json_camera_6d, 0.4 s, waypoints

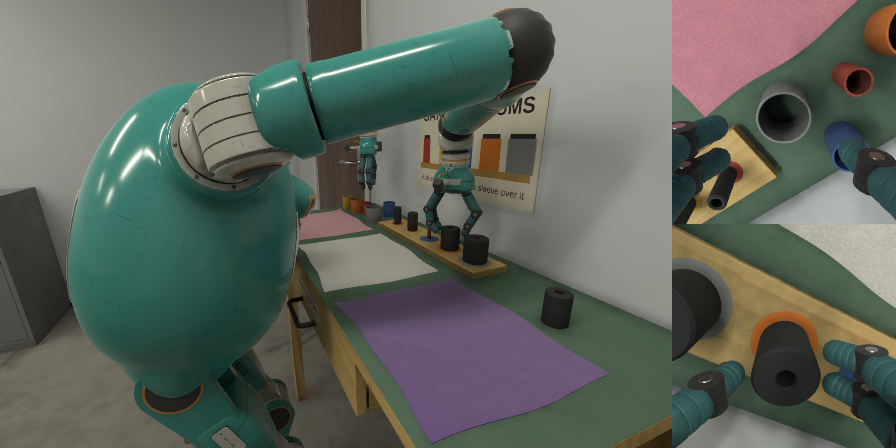R 272 9 743, 7 94 33, -75 -17 64, 49, tips 0 -34 145, 12 32 147, -12 32 147. L 113 -137 1047, 6 96 28, 34 -28 90, 69, tips 0 44 145, 12 -43 146, -12 -42 147. Base. Camera 1160, -5 -96 -28
{"right": {"position": [0.272, 0.009, 0.743], "rotation": [-0.656, 0.287, -0.698, -0.752, -0.168, 0.638], "gripper": 0.049, "thumb": [0.000, -0.034, 0.145], "index": [0.012, 0.032, 0.147], "middle": [-0.012, 0.032, 0.147]}, "left": {"position": [0.113, -0.137, 1.047], "rotation": [-0.937, -0.042, 0.346, 0.344, -0.282, 0.896], "gripper": 0.069, "thumb": [0.000, 0.044, 0.145], "index": [0.012, -0.043, 0.146], "middle": [-0.012, -0.042, 0.147]}, "base": [0.000, 0.000, 0.000]}

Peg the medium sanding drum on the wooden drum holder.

{"right": {"position": [0.274, -0.020, 0.713], "rotation": [-0.656, 0.286, -0.698, -0.752, -0.167, 0.638], "gripper": 0.050, "thumb": [0.000, -0.034, 0.145], "index": [0.012, 0.033, 0.147], "middle": [-0.012, 0.032, 0.147]}, "left": {"position": [0.113, -0.137, 1.047], "rotation": [-0.937, -0.042, 0.346, 0.344, -0.282, 0.896], "gripper": 0.070, "thumb": [0.000, 0.044, 0.145], "index": [0.012, -0.043, 0.146], "middle": [-0.012, -0.043, 0.146]}, "base": [0.000, 0.000, 0.000]}
